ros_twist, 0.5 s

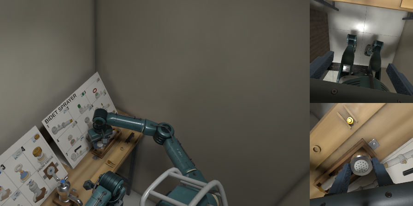R 587 -231 908, 0 0 -100, 37 93 0, 45. L 280 67 1080, 0 0 -100, 0 -100 0, 110. Base. Camera 12 428 2116, 31 -64 -71, -82 -55 14

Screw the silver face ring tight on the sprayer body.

right_twist: {linear: {x: 0.000, y: 0.000, z: -0.001}, angular: {x: 0.00, y: 0.00, z: -1.98}}
right_gripper: {position: 0.035}
left_twist: {linear: {x: 0.000, y: 0.000, z: 0.000}, angular: {x: 0.00, y: 0.00, z: 0.00}}
left_gripper: {position: 0.110}
cmd_vel: {linear: {x: 0.000, y: 0.000}, angular: {z: 0.000}}
